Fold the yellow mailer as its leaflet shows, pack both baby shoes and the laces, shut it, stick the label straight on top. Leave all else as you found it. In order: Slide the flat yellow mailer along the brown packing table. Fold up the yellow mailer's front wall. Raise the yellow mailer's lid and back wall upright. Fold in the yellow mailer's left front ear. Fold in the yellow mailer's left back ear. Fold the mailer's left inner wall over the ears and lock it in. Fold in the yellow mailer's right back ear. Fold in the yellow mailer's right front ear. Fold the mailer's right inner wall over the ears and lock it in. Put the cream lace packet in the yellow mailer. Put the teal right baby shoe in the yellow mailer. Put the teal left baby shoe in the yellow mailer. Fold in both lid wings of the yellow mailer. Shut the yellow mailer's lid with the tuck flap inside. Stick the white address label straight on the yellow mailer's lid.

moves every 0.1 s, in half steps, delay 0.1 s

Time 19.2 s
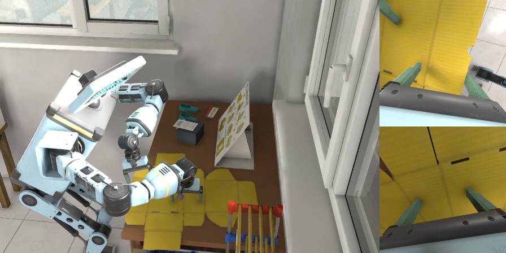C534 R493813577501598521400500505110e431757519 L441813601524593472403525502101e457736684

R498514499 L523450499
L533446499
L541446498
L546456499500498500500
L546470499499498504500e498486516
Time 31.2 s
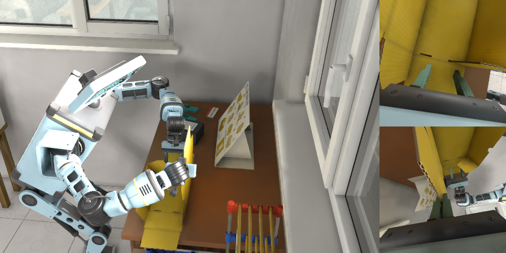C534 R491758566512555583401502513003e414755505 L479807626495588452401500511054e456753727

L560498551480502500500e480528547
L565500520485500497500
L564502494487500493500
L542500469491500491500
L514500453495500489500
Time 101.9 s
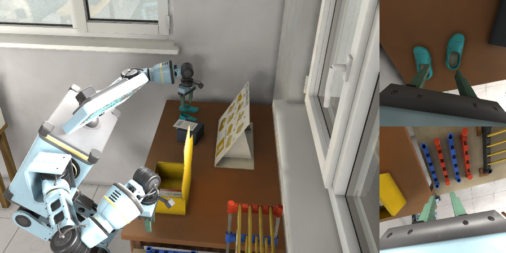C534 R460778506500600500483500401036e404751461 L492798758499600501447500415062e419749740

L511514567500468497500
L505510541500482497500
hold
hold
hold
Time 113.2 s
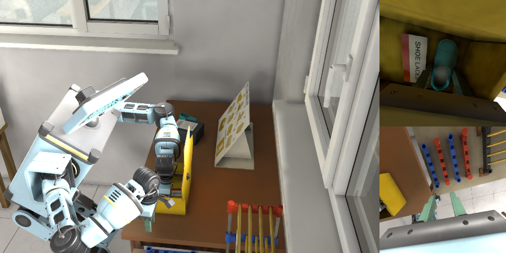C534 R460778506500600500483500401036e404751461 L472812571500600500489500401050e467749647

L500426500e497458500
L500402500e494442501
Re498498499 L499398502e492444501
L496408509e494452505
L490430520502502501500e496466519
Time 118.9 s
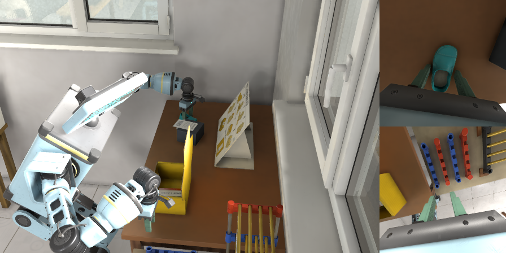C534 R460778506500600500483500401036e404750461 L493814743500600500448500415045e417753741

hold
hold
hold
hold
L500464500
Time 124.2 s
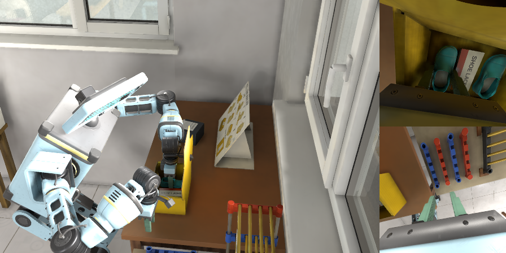C534 R460778506500600500483500401036e404751461 L475812601500600499490499400041e468749677

L500500500
L500500500500500500510
L500500500500500500509
hold
hold
hold
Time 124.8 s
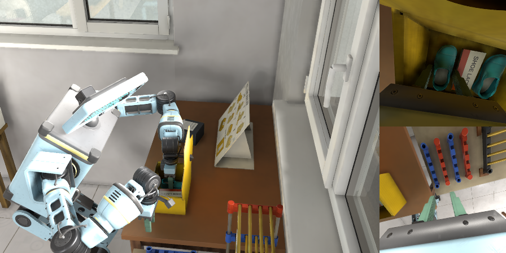C534 R460778506500600500483500401036e404751461 L475811601500600499490499400050e468749677

hold
L499470502503500500500
L499436502
L498410499
L498402499e496446499
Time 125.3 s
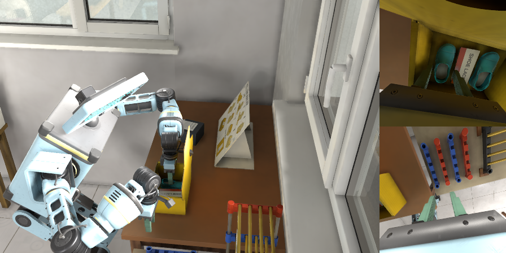C534 R460778506500600500483500401036e404751462 L475800601500600500490500400050e467743677

L500408500e492448497
L500422500e492456497
L500454500e495474496
Le500496497
hold
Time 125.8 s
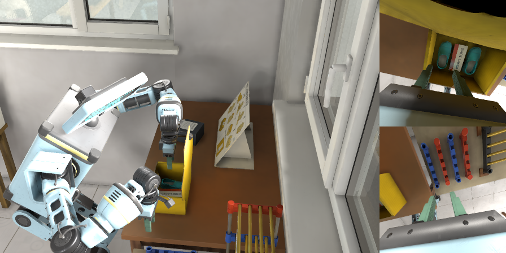C534 R460778506500600500483500401036e404751462 L475783601500600500490500400050e466734676

hold
B499500500
B491500500
B476499500
B461498500
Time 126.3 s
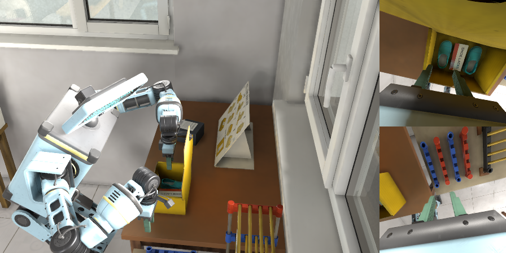C534 R457778507499600500483500401036e400751462 L472784601499600501490500400050e461734677

B453497500
B453497500
B461498500
B476499500
hold
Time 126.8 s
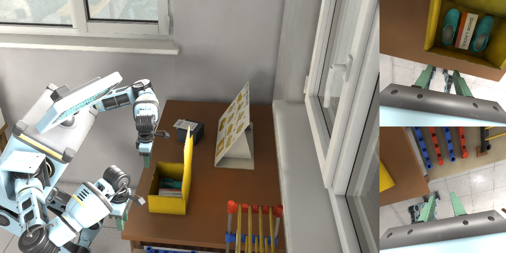C534 R433777508500600500483500401036e378751463 L448783602501600500490501400050e440734678

hold
hold
hold
hold
hold
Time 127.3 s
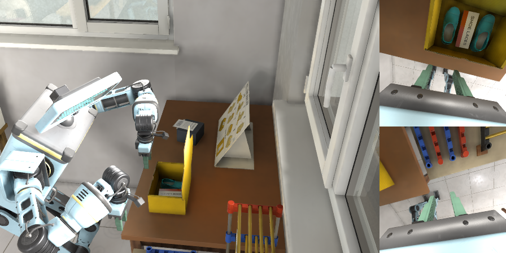C534 R434778508500600500483500401036e378751463 L449783602500600500490500400050e440734678

hold
R512494511502516501500e511484505 L515490511497516498486
R522488521503530502500e523472512 L528478523494532498500
R528486526504536505500e528472516 L535476530492536497500e496500519
R530486524504538505500e530478517 L533476529492536497500
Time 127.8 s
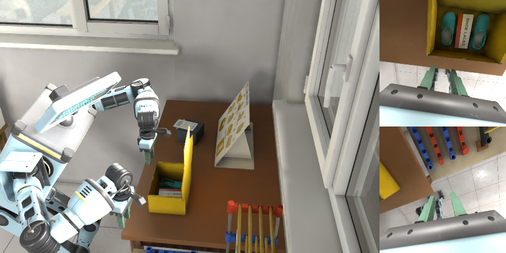C534 R438776511498600502465501406036e382747465 L454780606502600497472497404036e439734683

R528486523505536504500 L532474528494536495500
R527488524505536504500e528486516 L533476529494536495500
R527486524505536504500e524478518 L534476527492536497500e497506515
R527484524505536504500e524482518 L534476527494536498500e492502524
R527484524504536505500e526488519 L533474526494536495500
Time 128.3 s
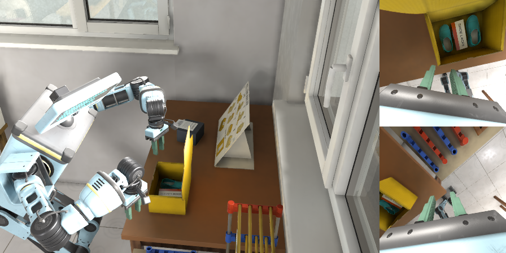C534 R446772518495600508435503424036e390742470 L463773614503599489441493419036e437735690

R528486523504536505500e528490520 L533476526494538495500
R528490523503536502500e521490518 L533478529492538497500
R528488523503536502500 L533476526492536497500
R527486524504536505500 L532476528492536497500
R527484524505536504500 L533472526494536495500
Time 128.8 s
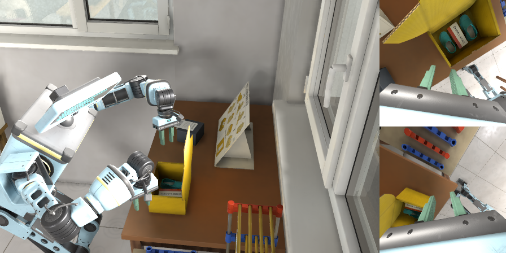C534 R454768524495599514413502451036e397739475 L473766621502598481417491445036e436736695

R527488524505536504500 L533478526494536495500
R528486523505536504500 L533478526494538495500
R528486523505536504500 L537480527492536494500
R527486524502536504500 L538484523489534492500
R527486524502536504500e515482521 L540490519487532491500
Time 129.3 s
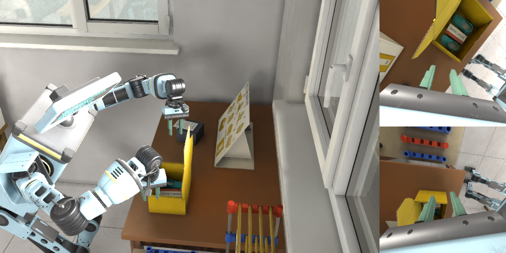C534 R461764531497598519401500484036e402737481 L482760629500596473403493477036e435737696

R527488524505536504500 L545494516484532488500e502508501
R528486523505536504500e516490519 L546500511479528488500e498506503
R530486524505536504500e518492523 L549502508476526485500e503512507
R537488527503536502500e523494529 L550510509476526485500
R549480528501534498500e527488537 L546504509479522485500
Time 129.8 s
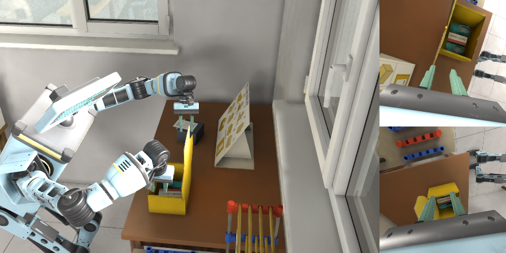C534 R470760538501597523402496518036e407733487 L496760632502589455400504504036e436740696

R562486523496516495500e532482551 L526504504487514491500
R573490516491496489500
R570490509489482485500
R560494502489476485500
R536498499493482490500 L500500500
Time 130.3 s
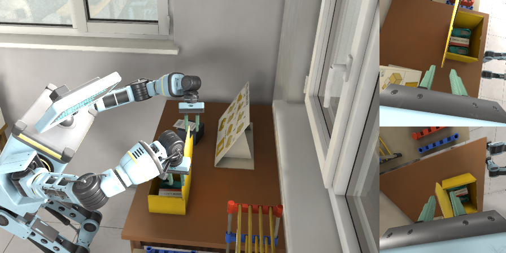C534 R488757541509598517401507515036e416730502 L499760633502586450401508510036e436742696

hold
hold
hold
R502516501499500504490 L501518491499500504490
R502534504500498510500 L504538481500500510500
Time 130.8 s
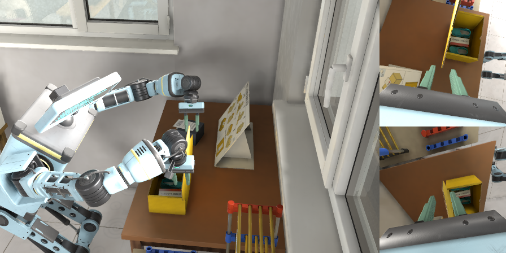C534 R489758541509598516401507512033e417730504 L499762632501586450401507510028e437742695

R503544502502498511500 L508546476502502511500
R502540501502498511500 L505540479500502510500
R500522500 L502524487500500507500
hold
R500500500 L500500500
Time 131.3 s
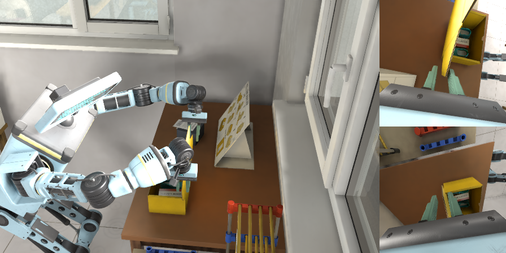C534 R490766542502599517401500511026e419734506 L500770627494586450401499511026e439746689

hold
hold
hold
R500500500500500500474 L500500500500500500474
hold
hold
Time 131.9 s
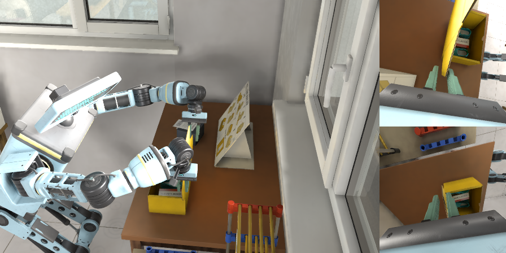C534 R490766542502599517401500511004e419734506 L500770627494587450401500511008e439746689

hold
hold
hold
R493500503500508500500 L494500501501492498500
R485500507501524498500e487498473 L484500498500476497500
R479500509500534497500e480492466 L475502497500466497500
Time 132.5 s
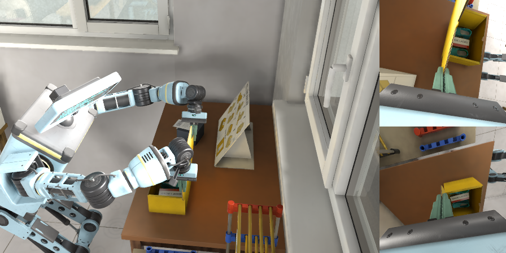C534 R489766542503599517401500516002e418734503 L499770628498587450400501506002e437747694

R477500511501538496500e480494466 L474502496500462497500
R477502511502538497500 L473502493500462497500
R479502512501536498500 L474502491498464499500
R479502515501536498500 L474504491500464500500
R479502515502538497500 L475504490498462499500e485490524
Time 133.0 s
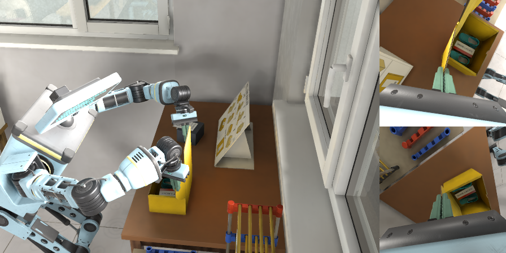C534 R483766544512598514413503549002e413733495 L492770627518586452405503470002e432748706

R481502516502538497500 L477504488500464497500
R481502516502538497500 L478504486500464497500
R481502519502538497500 L478504486498464499500
R481502519502536497500 L479504485498464499500
R484502518502536497500 L479504485498464499500
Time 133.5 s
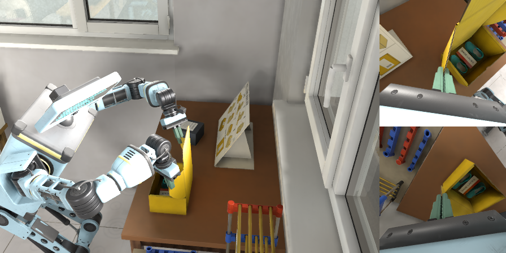C534 R477767548520597510439505579002e411732492 L485771623538584460423504436002e430746710

R486502519502536497500 L480504483500464497500
R486502519504538495500 L481506481498462496500
R486504519504536495500e499488504 L481506481498464496500
R488504521504536495500 L482506480496464495500e513488475
R488504521505538494500 L482506480496464495500e516488467
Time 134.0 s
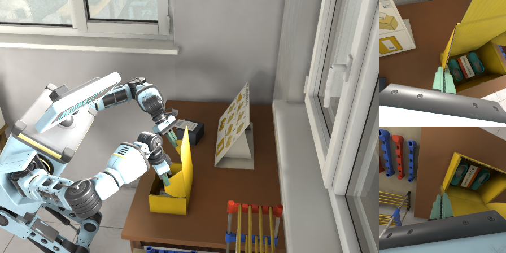C534 R473768553527596505467505594002e410730492 L481772619552581472448504415002e432744705

R488504521505538494500 L485506479496464495500e517490466
R490506520505536494500 L485508479495464494500
R490508520506536492500 L486510478493464493500
R490508520505536489500 L486510478493466490500
R489512519506534485500 L487514481493468485500
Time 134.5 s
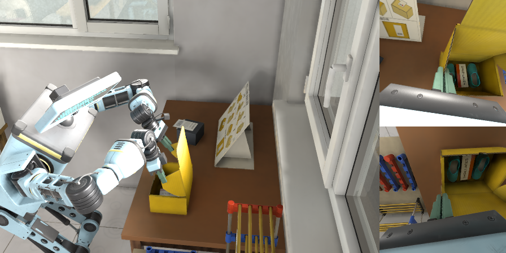C534 R471770559535594498501502600002e411728495 L477774613564576488480501402002e437743694

R485516517505530479500 L485520484494472481500
R482524511503520475500 L483526490493480475500
R476530505500508470500 L482532497497492470500
R476532500496498468500e490508483 L484536505499502467500e500522500
R476534495492490470500e490510480 L486538512504510468500
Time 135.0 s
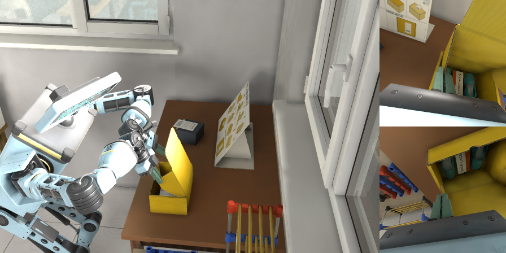C534 R466776562557582492518497598002e410730493 L472780610582557495496496400002e439749689

R482526494492490480500e493510485 L489530512506510478500
R491512499497494493500 L494518508504504491500
R498502499500498500500
hold
hold
